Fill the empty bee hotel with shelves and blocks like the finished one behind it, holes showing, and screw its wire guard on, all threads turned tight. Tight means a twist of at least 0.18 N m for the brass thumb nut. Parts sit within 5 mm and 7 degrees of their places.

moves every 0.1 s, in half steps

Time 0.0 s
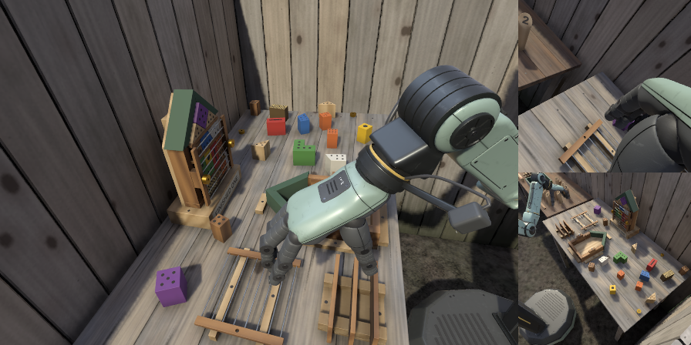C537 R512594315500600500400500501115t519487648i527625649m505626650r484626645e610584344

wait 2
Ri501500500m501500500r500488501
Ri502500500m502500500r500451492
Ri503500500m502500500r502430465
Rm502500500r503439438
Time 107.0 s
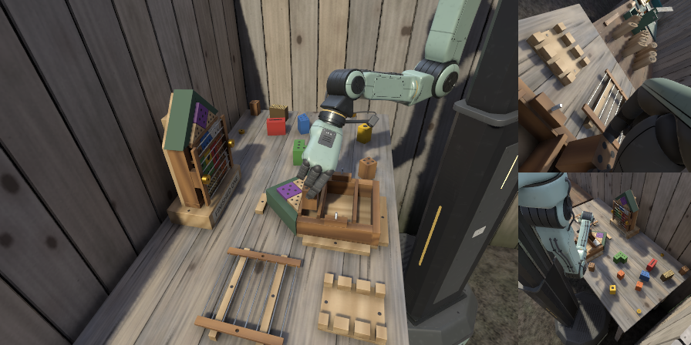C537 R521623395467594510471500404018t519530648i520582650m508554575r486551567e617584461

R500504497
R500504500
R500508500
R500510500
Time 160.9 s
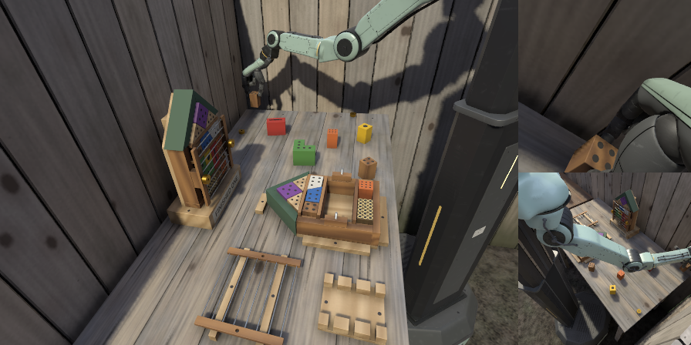C537 R481629583500600501407500536019t520530648i520581650m508554576r487551568e573571517

R522450447498486499500
R525452439498484499500
R532456424498480499500
R536460412497476500500
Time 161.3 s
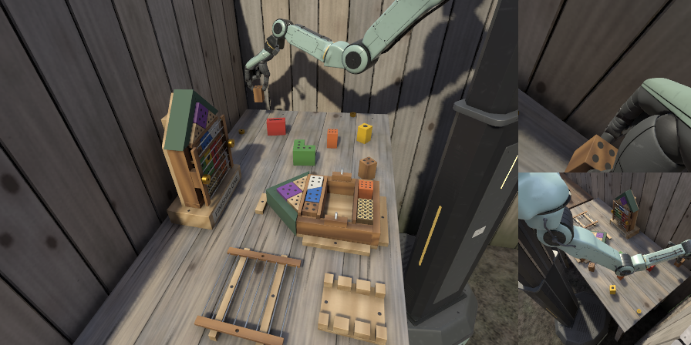C537 R487618569500600501403500524019t520530648i520581650m508554575r487552567e579580509

R543464399497472500500
R547470390498470499500
R549476387497470498500
R548480386497470498500
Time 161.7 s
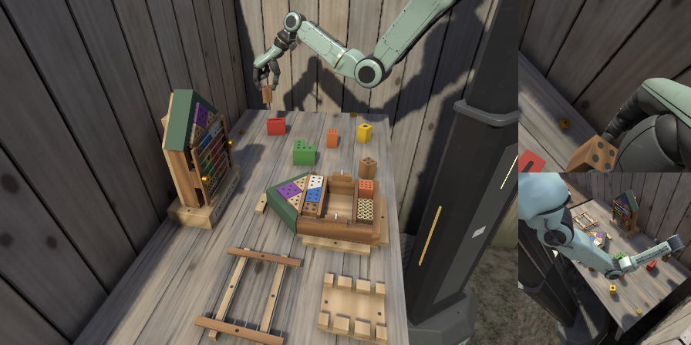C537 R497611547499600501400499504019t520530648i520581650m508554575r487552567e588589499

R548484386497468498500
R549490384497468498500
R549492384497468498500
R549494384497468498500
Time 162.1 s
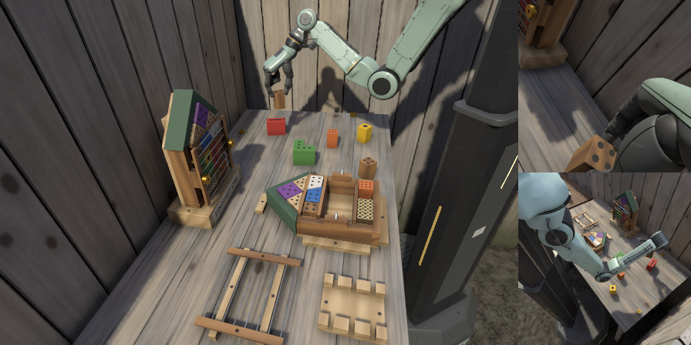C537 R508608522500600501402500480019t520530648i520581650m508554575r487552567e596595488

R549496384498468499500
R547498383498468499500
R548498381497468498500
R550500383497468498500
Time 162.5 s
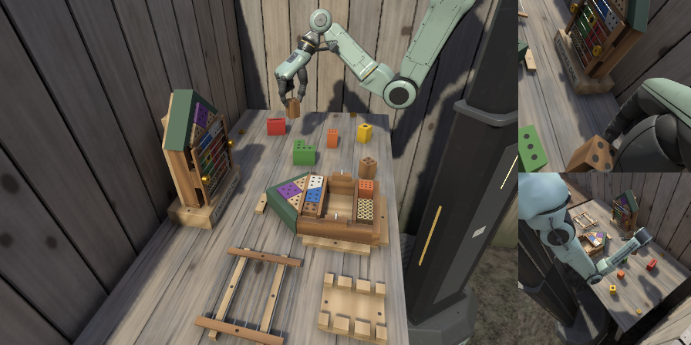C537 R518608500500600501408500461019t520530648i520581650m508554575r487552567e605599478

R549502384497470498500
R549502384496470499500
R549502384497468500500
R549504384498468499500
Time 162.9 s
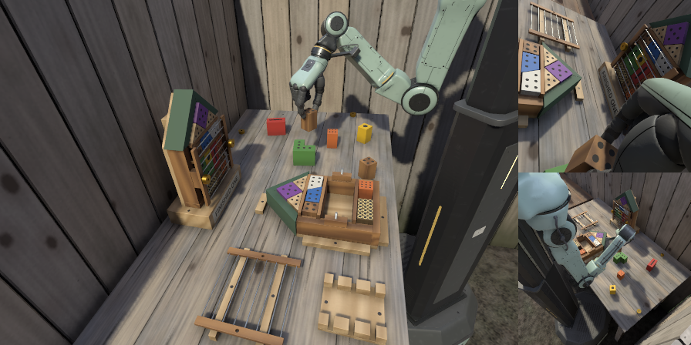C537 R531608471500600501421500439019t520530648i520581650m508554575r487552567e616602469

R549504384498468499500
R549506384496468499500
R550508383496468499500
R549510384498470499500
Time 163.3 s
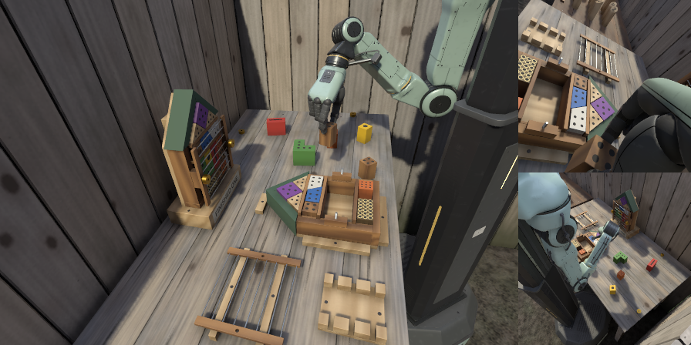C537 R542609446500600501438501422019t520530648i520581650m508554575r487552567e626602466

R545510389498472499500
R544512393496472499500
R543518395496472499500
R543522395496472499500
